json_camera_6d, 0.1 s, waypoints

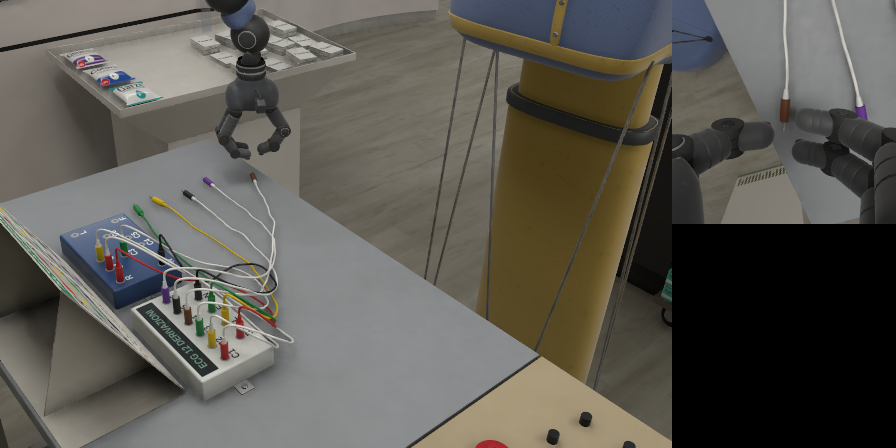R -177 -151 1654, -3 84 54, -96 12 -24, 15, tips 0 -20 159, 15 18 160, -15 18 160. Base. Camera 836, 3 -84 -54
{"arm": {"position": [-0.177, -0.151, 1.654], "rotation": [0.269, 0.524, -0.808, -0.963, 0.119, -0.244], "gripper": 0.015, "thumb": [0.000, -0.020, 0.159], "index": [0.015, 0.018, 0.160], "middle": [-0.015, 0.018, 0.160]}, "base": [0.000, 0.000, 0.000]}

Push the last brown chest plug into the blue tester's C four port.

{"arm": {"position": [-0.177, -0.093, 1.677], "rotation": [0.268, 0.524, -0.809, -0.963, 0.116, -0.244], "gripper": 0.015, "thumb": [0.000, -0.020, 0.159], "index": [0.015, 0.018, 0.160], "middle": [-0.015, 0.018, 0.160]}, "base": [0.000, 0.000, 0.000]}
